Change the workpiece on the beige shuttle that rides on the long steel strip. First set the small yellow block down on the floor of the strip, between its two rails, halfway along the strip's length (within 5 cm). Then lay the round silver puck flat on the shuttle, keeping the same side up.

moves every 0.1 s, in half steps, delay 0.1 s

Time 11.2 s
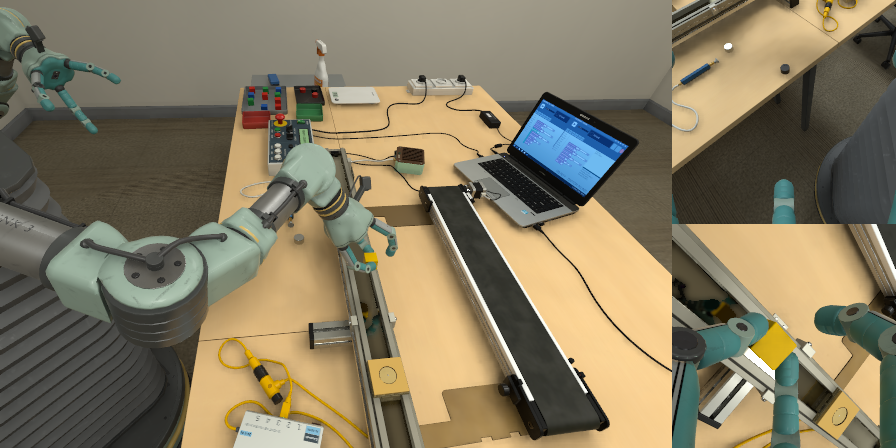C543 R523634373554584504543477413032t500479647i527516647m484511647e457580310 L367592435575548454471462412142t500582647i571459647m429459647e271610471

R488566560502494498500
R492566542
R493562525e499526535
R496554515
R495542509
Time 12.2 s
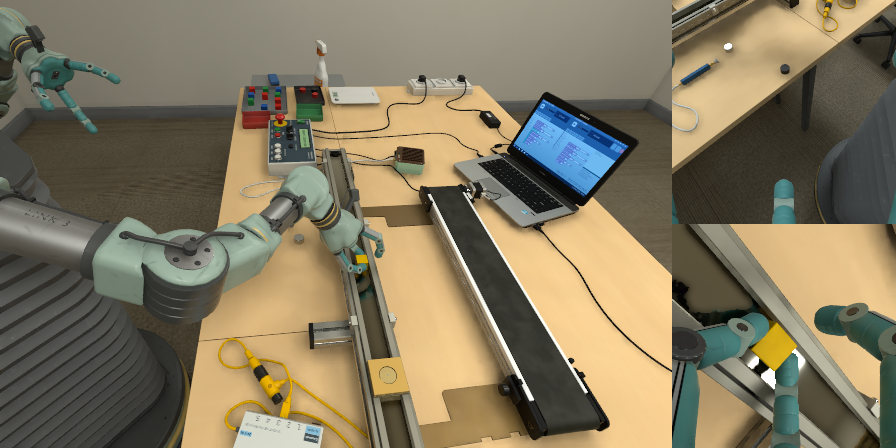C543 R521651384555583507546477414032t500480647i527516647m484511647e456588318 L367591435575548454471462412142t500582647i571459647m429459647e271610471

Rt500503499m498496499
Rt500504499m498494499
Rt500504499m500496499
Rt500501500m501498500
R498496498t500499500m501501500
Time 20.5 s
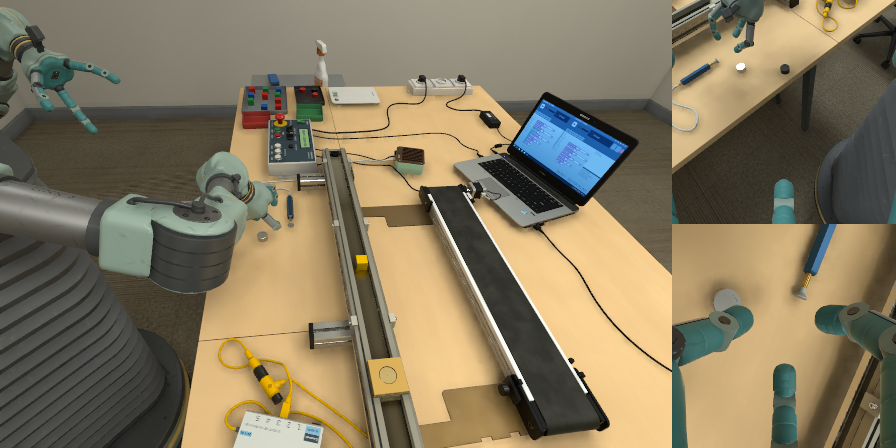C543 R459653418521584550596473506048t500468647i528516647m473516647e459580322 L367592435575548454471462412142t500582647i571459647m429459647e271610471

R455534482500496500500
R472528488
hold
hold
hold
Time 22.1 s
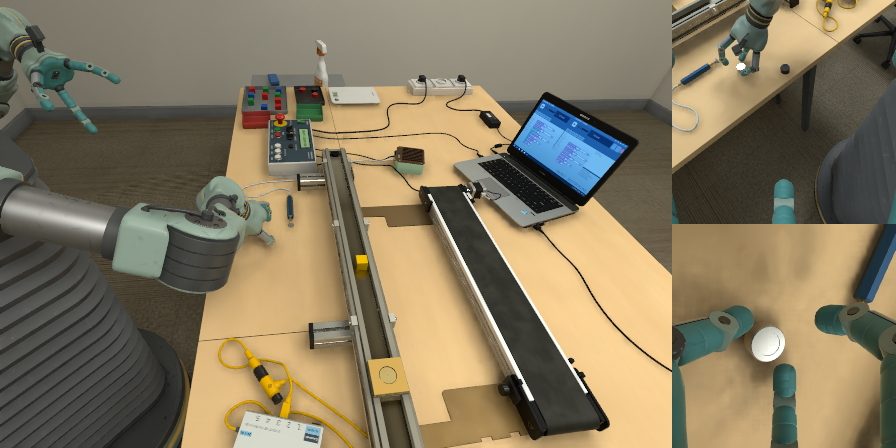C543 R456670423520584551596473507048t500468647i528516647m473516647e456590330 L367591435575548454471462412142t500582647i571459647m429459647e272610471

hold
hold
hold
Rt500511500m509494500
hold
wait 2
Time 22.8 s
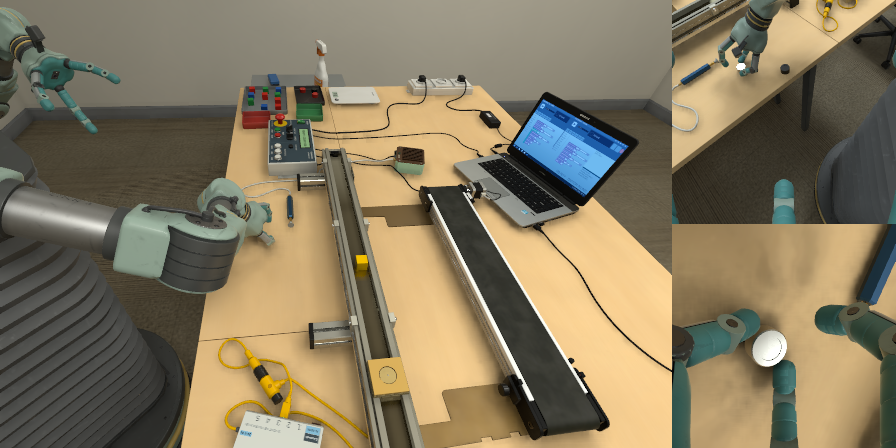C543 R456670423520584551596473507037t500477647i528516647m479512647e456590330 L367591435575548454471462412142t500582647i571459647m429459647e272610471

Rt500504499m506496498
Rt500505498m508494497
Rt500506498m509492496
Rt500507497m510490495
Rt500508497m509489495
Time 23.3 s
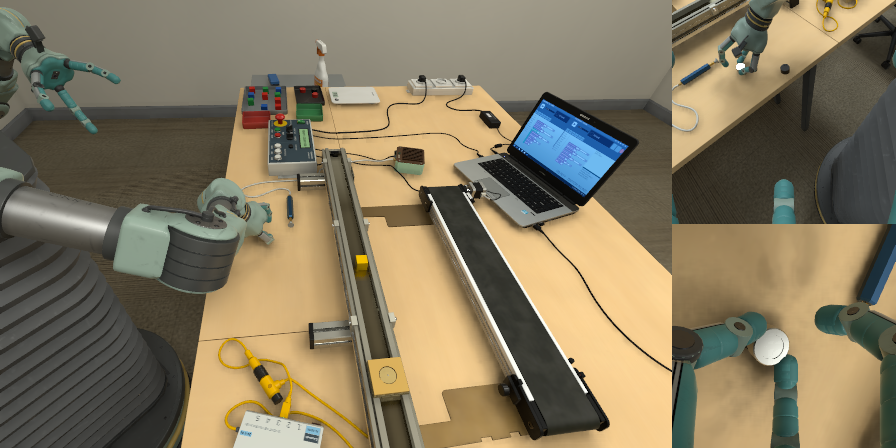C543 R456670423520584551596473507035t500478647i528516647m482513647e456590330 L367592435575548454471462412142t500582647i571459647m429459647e272610471

Rt500509497m509487494
hold
hold
R498484498
R500472498
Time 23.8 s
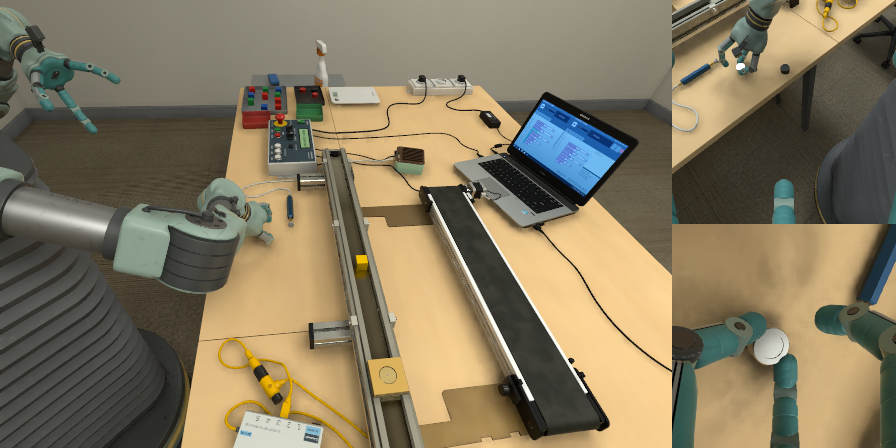C543 R456670423520584551596473507034t500478647i528516647m482512647e456590330 L367591435575548454471462412142t500582647i571459647m429459647e272610471

R501454494
R505442491
R506438485
R510442482
R508458483
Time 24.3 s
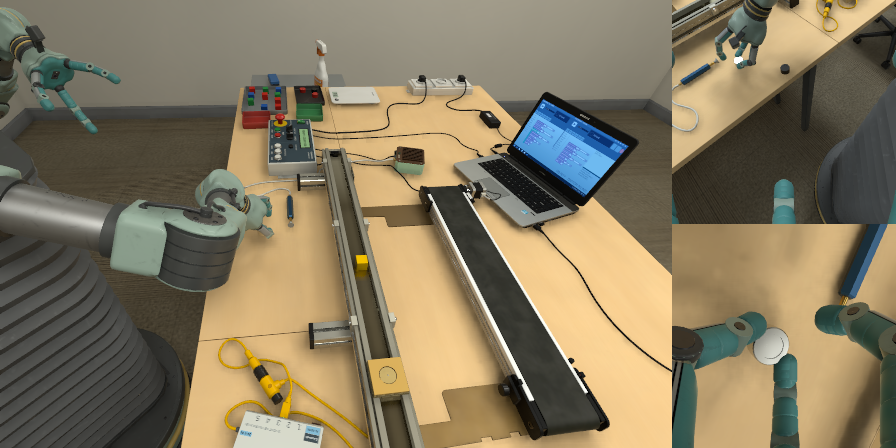C543 R457662422520584551596473507034t500478647i528516647m482512647e458585327 L367591435575548454471462412142t500582647i571459647m429459647e272610471

hold
hold
hold
hold
R503478492500508500500
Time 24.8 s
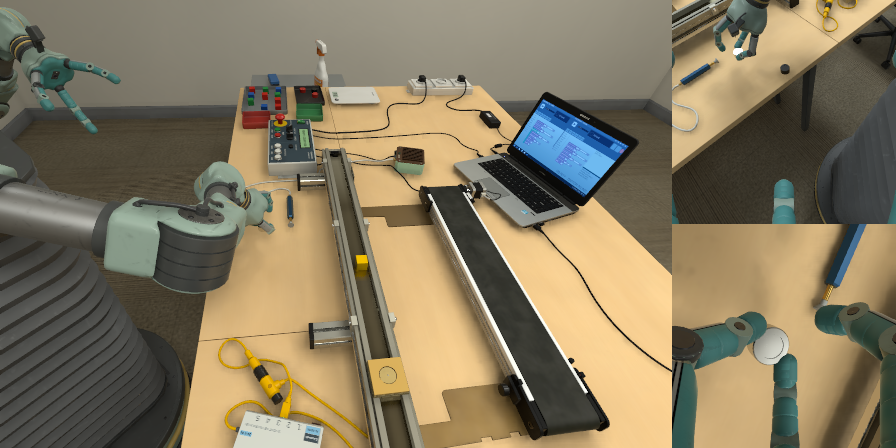C543 R458658420520584551596473507034t500478647i528516647m482512647e458583325 L367592435575548454471462412142t500582647i571459647m429459647e272610471

R511458480500514500500
R521436463500524502500
R531424447498532502500
R544418427498540502500
R554416412498544502500
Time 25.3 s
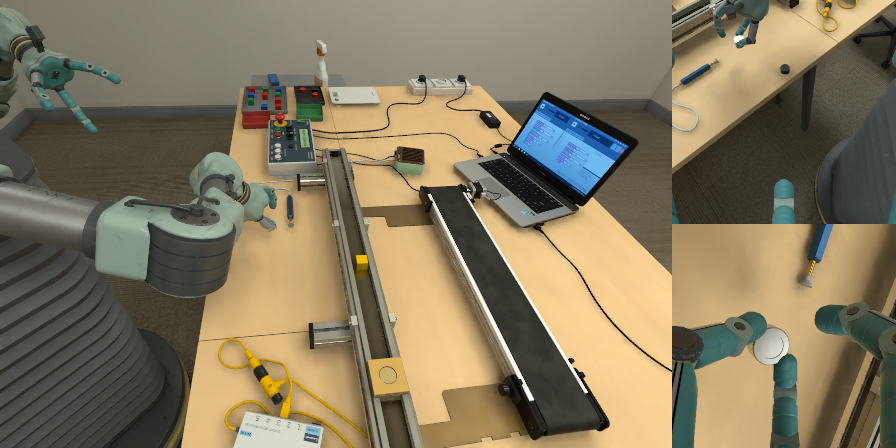C543 R463649413526584547596474493034t500478647i528516647m482512647e459578319 L367591435575548454471462412142t500582647i571459647m429459647e272610471

R564420398498548502500
R569426389498550502500
R572434383498550502500
R574442379498550502500
R577450376498550502500
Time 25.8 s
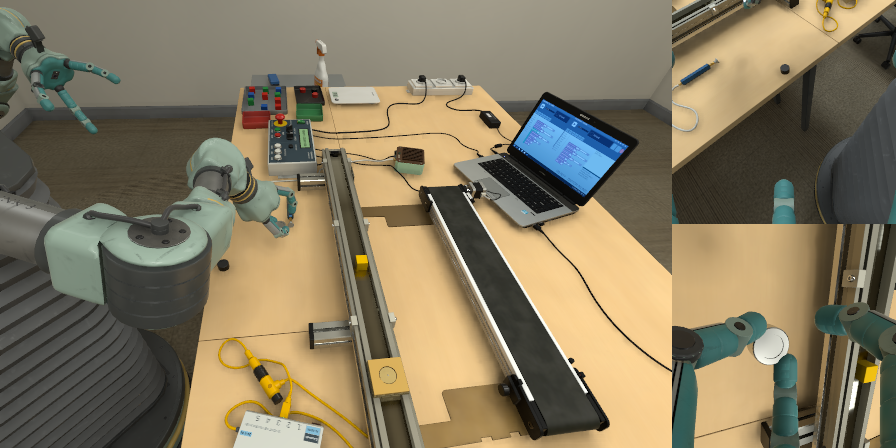C543 R477635393538585536590475464034t500478647i528516647m482512647e457570303 L367591435575548454471462412142t500582647i571459647m429459647e272610471

R577458376498552502500
R579464374498552502500
R581470373498552502500
R581474373498552502500
R581478373498550502500
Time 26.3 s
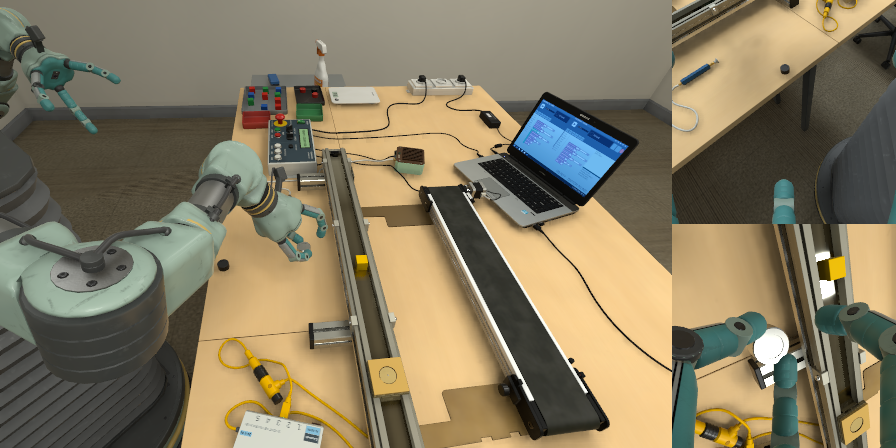C543 R493629370546586521574476437034t500478647i528516647m482512647e452565289 L367591435575548454471462412142t500582647i571459647m429459647e272610471

R581484371496550503500
R581488371496550503500
R581494371496552503500
R581500373498550502500
R579506376498542500500
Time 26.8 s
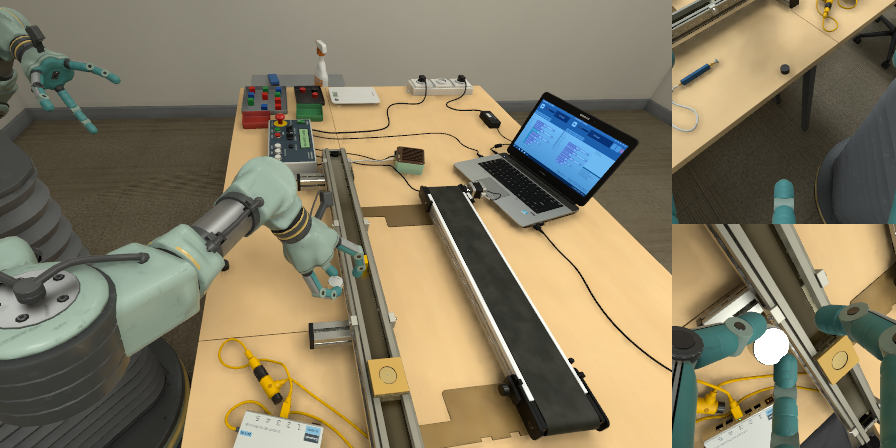C543 R509628346548588504550476417034t500478647i528516647m482512647e448562282 L367591435575548454471462412142t500582647i571459647m429459647e272610471

R574512382498532500500
R568516392
R561522401
R552530414500504498500
R542536427
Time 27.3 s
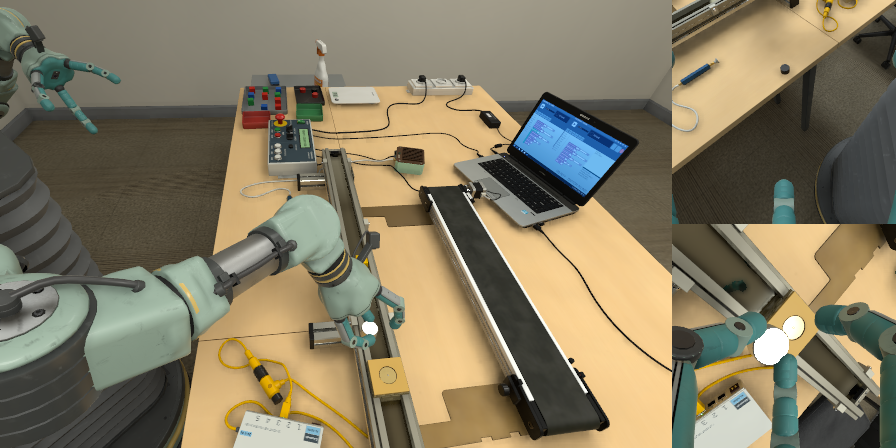C543 R523632326548588497538476411034t500478647i528516647m482512647e446562279 L367591435575548454471462412142t500582647i571459647m429459647e271610471

R531544445
R521546461
R513544476
R506536487
R499524494
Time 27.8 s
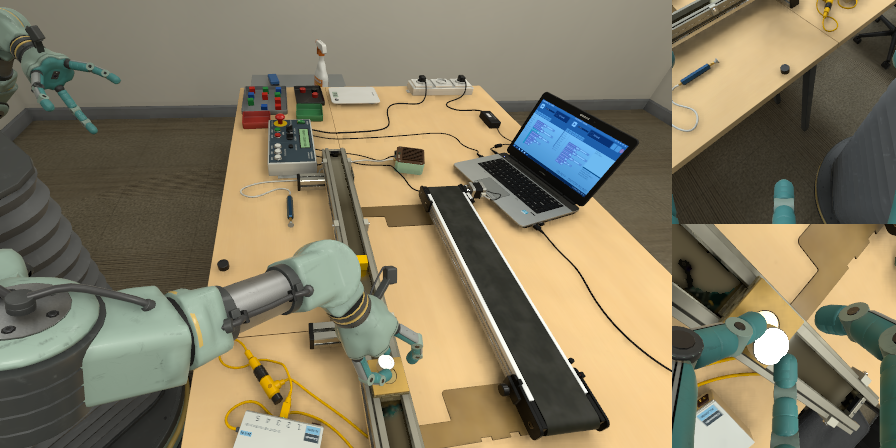C543 R528641318548588497538476411034t500478647i528516647m482512647e447563280 L367591435575548454471462412142t500582647i571459647m429459647e271610471

hold
hold
hold
hold
R502504500506500501500
R504510497510500503500
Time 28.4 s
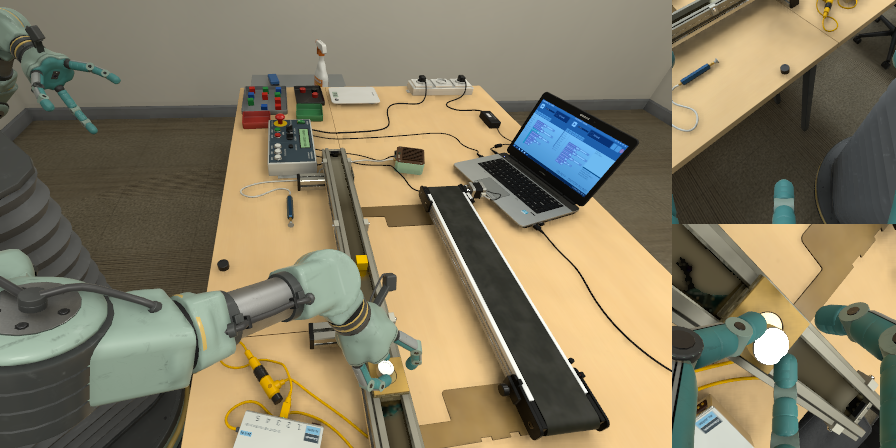C543 R528642318548588497538476411034t500478647i528516647m482512647e447564280 L367591435575548454471462412142t500582647i571459647m429459647e271610471

R506514497510500503500
R506514497
R506510499
R506504499502500498500
R504502499501500496500
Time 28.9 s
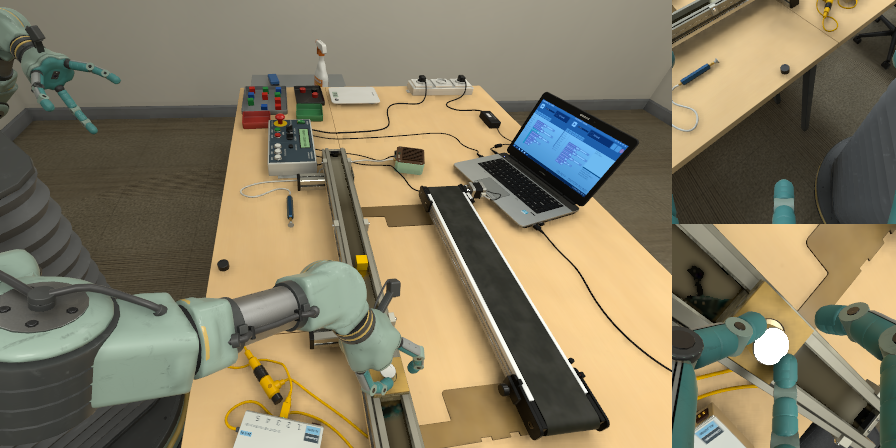C543 R529645318547588501538481410034t500478647i528516647m482512647e448565281 L367591435575548454471462412142t500582647i571459647m429459647e271610471

R502500500499500492500
R500500500499500490500
R496500501498500488500
Rt500502499m499498500
Rt500503498m499497499
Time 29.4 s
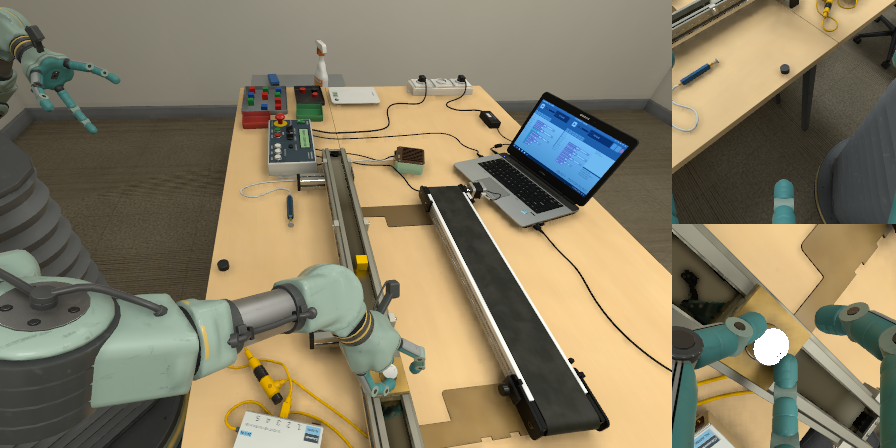C543 R530646318551586500537478410034t500478647i528516647m482512647e447564281 L367591435575548454471462412142t500582647i571459647m429459647e272610471

Rt500505498m499495499
Rt500506497m501493498
Rt500507497m502492498
R498498498t500508497m504490497
Rt500501500m502498499
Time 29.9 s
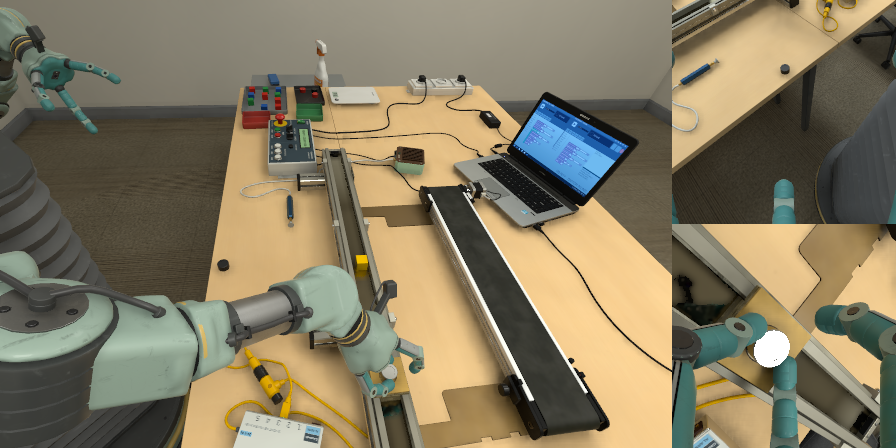C543 R530646318553585501537478410035t500479646i528516647m480512647e447564281 L367591435575548454471462412142t500582647i571459647m429459647e272610471

Rt500500501m501499500
R500496498t500499500i501500500m499500500
R502494500t500498499i502501500m498501500
R502490500t500497499i504502500m496502500
R502484500t500496500i505503500m496502500
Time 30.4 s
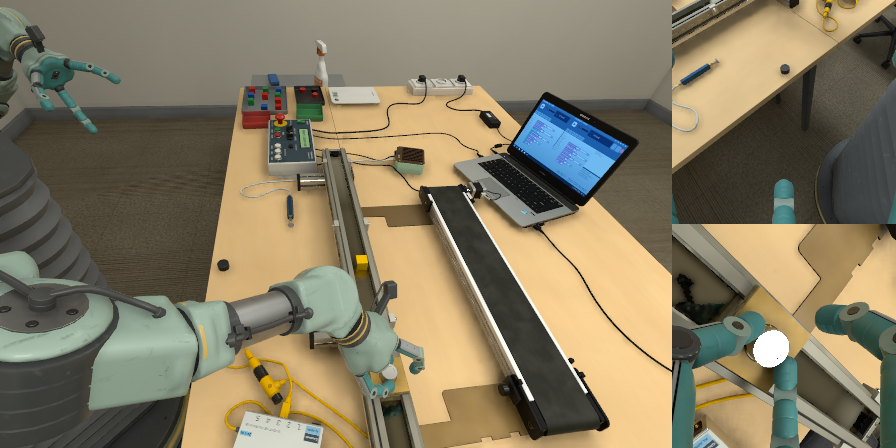C543 R530646318553585500537478410039t500476646i529516647m479513647e447564281 L367591435575548454471462412142t500582647i571459647m429459647e272610471

R500478500t500486500i510506500m488506500
R498468500t500479500i516510500m482509500
R494456501t500476500i519511500m479511500
R490442501i512507500
R482430501t500491500i504502499
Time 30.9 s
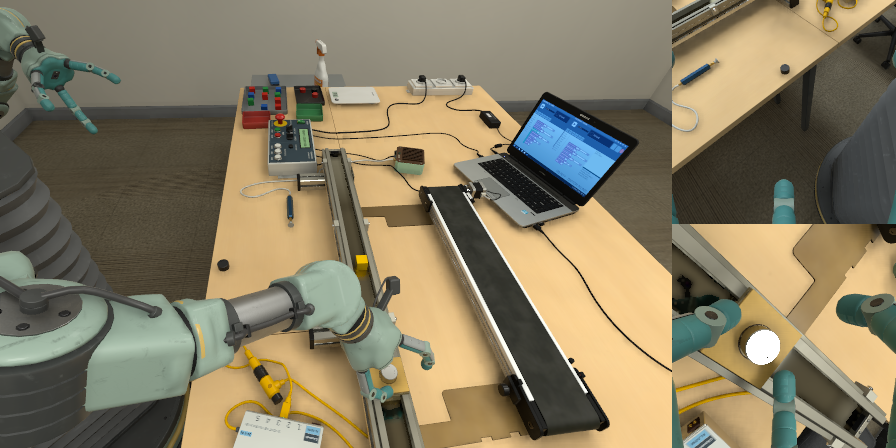C543 R530642318553585500537478410082t500453647i547527647m460523647e446563279 L367591435575548454471462412142t500582647i571459647m429459647e271610471

R466418503i498499500
R452408503
R434406505i498499500
R422410507
R418422507
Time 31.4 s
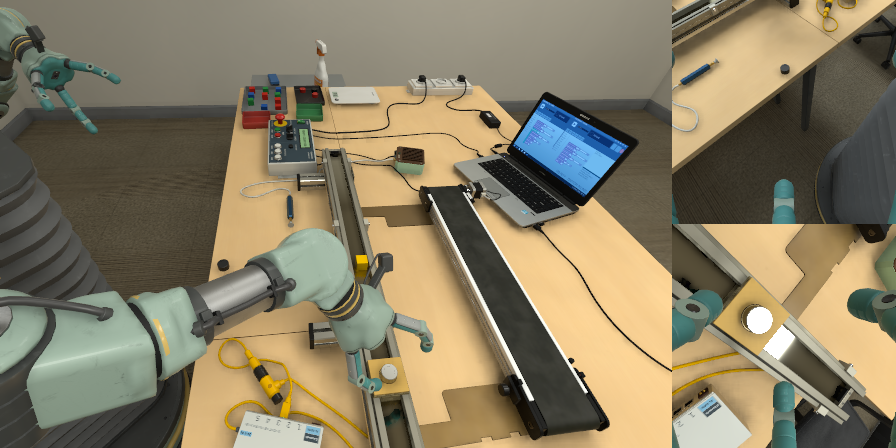C543 R523627319553585501537478410090t500447647i547527647m454526647e440557271 L367591435575548454471462412142t500582647i571459647m429459647e271610471

R420434505
R430448506
R440460504
R458474504
hold
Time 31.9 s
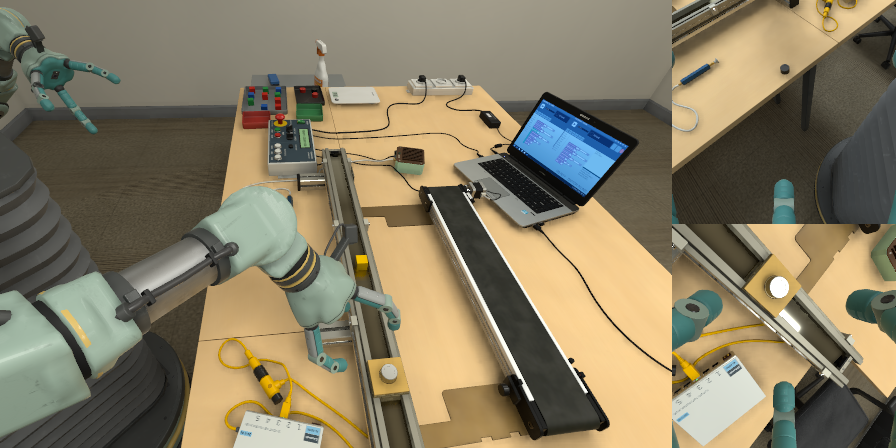C543 R510616320553585500536478410090t500447647i546527647m454526647e434553265 L367591435575548454471462412142t500582647i571459647m429459647e272610471

hold
R494496499
hold
hold
hold
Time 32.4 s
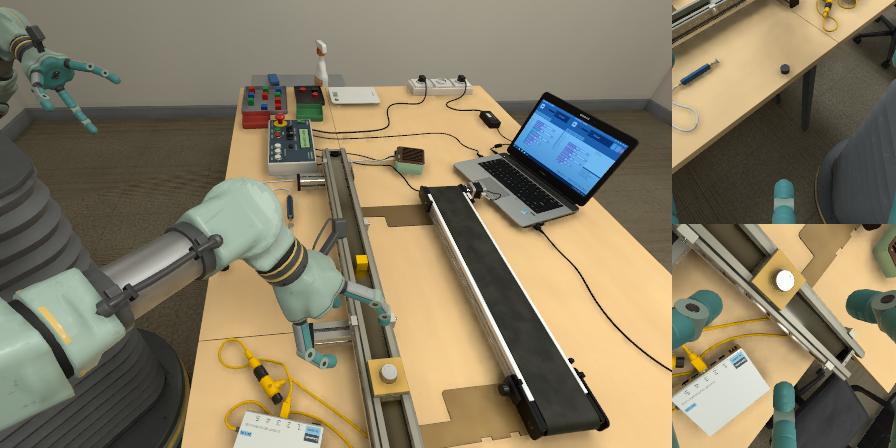C543 R508615320553585500537478410090t500447647i546527647m454526647e434553264 L367591435575548454471462412142t500582647i571459647m429459647e272610471

hold
hold
hold
hold
hold
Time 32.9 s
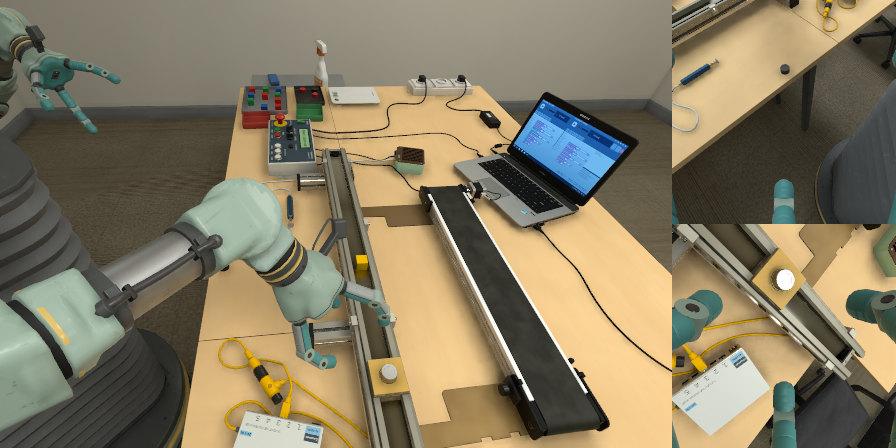C543 R508615320553585500537478410090t500447647i546527647m454526647e434553264 L367591435575548454471462412142t500582647i571459647m429459647e272610471

done
